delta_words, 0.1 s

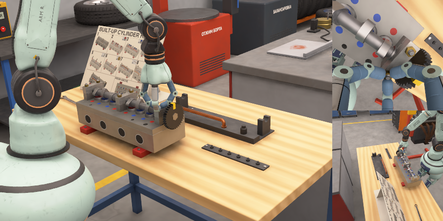R -55 507 1250, 0 100 0, 81 0 -59, 10, tips 0 -13 132, 12 6 132, -11 6 132. Base. Camera 655, -2 38 92, 100 6 0

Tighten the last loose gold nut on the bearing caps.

R right 0 cw 6 close 10t500506496i489496493m509495493 B500500500
